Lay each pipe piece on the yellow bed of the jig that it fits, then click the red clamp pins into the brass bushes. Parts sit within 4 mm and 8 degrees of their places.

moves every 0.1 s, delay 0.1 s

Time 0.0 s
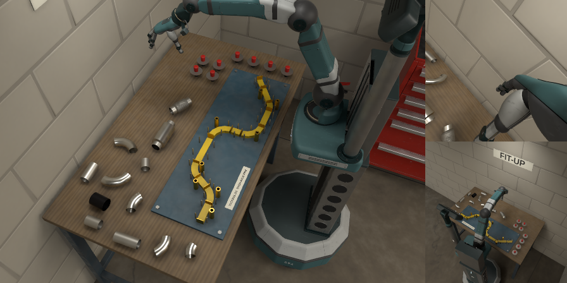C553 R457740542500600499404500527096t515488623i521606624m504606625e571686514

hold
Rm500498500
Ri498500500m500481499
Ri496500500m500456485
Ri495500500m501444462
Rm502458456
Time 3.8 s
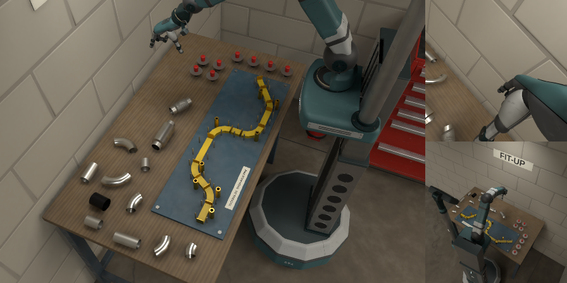C553 R457740542500600499404500527072t515488623i516605624m506544574e560645517

Re492485502
Re491485502
Re493487502
Re494490502
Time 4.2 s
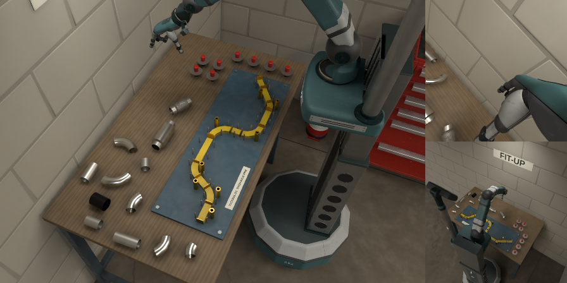C553 R457740542500600499404500527072t515488623i516605624m506544574e557639518

Re496492501
Re496493501
R501499500
Re498495501
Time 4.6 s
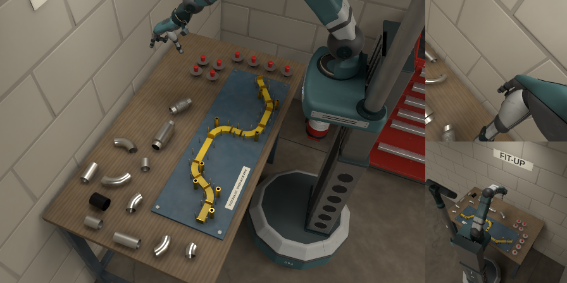C553 R457740542500600499404500527072t515488623i516605624m506544574e555637518

hold
hold
hold
hold
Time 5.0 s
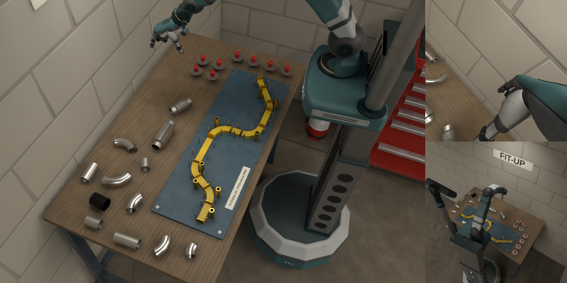C553 R457740542500600499404500527072t515488623i516605624m506544574e554636518

R500501500t500503501i499497501
R500504501499501499500t500512501i499489501
R501513502496504496500t500511501i500489501
R502524503494507493500t500513500i500487500
R503538504491511489500t500511500i500488500
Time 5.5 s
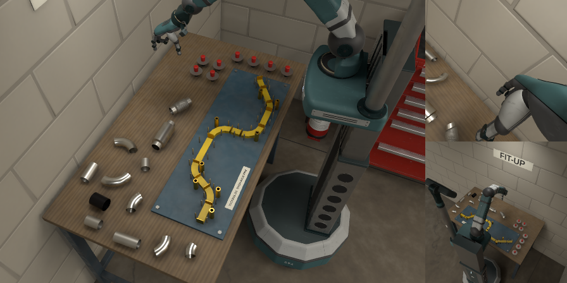C553 R458745542505600495406507532053t515500624i515593625m506544574e551639520

R503549505489514486500i500498500
R504557506488517483500t500516500i501485500m500500499
R505561507488519482500t500505500i500496500m500499500
R505561507489519482500t501518498i501480498m500500499
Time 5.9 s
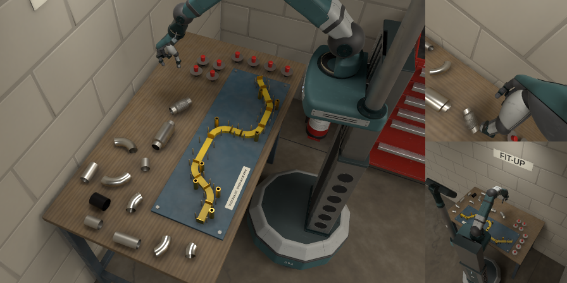C553 R459764543522595477417530547035t515513625i516582626m506544574e542649523

R505558506491518483500t500497500i500503500m500500501
R505553505493516485500
R504548504495513488500
R503543503497509492500
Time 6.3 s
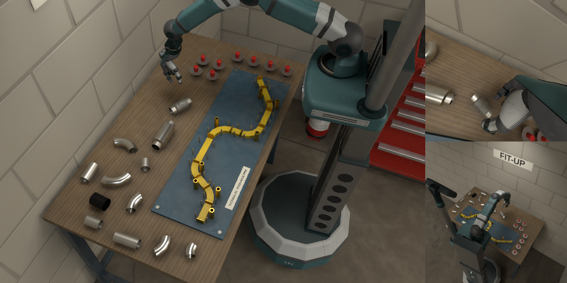C553 R462787545535584458441554559034t515514625i516581625m506543575e532672529

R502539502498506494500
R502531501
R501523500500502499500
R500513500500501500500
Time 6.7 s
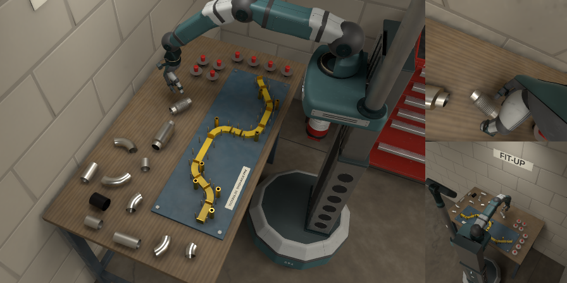C553 R463803545538580453450560562037t515511625i516582625m506544575e528691531

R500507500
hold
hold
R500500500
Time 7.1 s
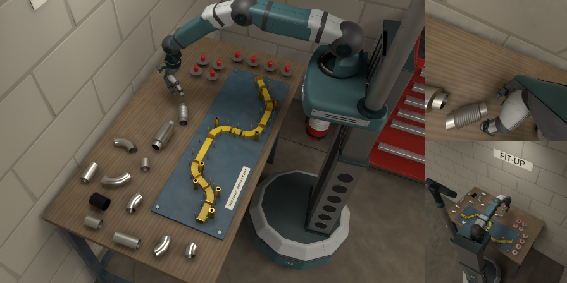C553 R463805545538580453450560562037t515511625i516582625m506544575e527693531

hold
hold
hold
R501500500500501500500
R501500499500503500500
